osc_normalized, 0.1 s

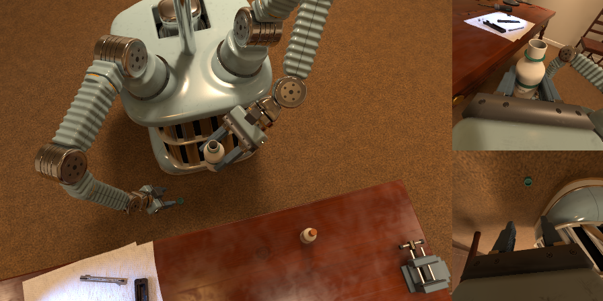R 370 -202 208, -16 50 -85, -94 -34 -3, 53. L 462 -26 817, 36 -87 -34, -92 -38 -1, 46. Camera 748 -67 1663, -33 8 -94, 24 97 0

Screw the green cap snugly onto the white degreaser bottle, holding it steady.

[-0.017, 0.020, -0.129, 0.013, 0.033, -0.025, -0.12, 0.000, 0.000, 0.000, 0.000, 0.000, 0.000, 0.15]
